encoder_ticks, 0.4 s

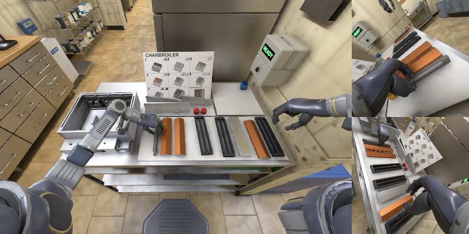R joints 84 58 -48 98 84 -102 -38, 395 -402 237, 0 0 -100, 77 64 0, 26, tips 15 27 125, 24 68 126, 6 67 126, -10 40 66, -21 39 60. L joints 43 44 -67 70 87 -78 -78, 484 106 27, -1 -21 -98, 0 98 -21, 17, tips 15 -31 124, 23 -63 125, 7 -63 125, -10 -41 58, -21 -40 53. Torso joints 673. Base. Head 0 52. Camera 108 -1 647, 61 0 -79, 0 -100 0
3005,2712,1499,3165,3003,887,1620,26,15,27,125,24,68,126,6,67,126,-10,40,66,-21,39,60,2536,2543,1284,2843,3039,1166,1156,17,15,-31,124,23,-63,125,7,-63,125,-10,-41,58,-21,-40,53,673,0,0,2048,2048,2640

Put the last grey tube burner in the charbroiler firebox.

3007,2712,1500,3167,3003,886,1621,26,15,26,124,24,67,125,6,67,126,-10,40,65,-21,39,60,2583,2593,1298,2952,3055,1133,1285,2,17,-51,117,22,-53,123,6,-53,122,-10,-42,56,-21,-41,52,674,0,0,2048,2047,2639
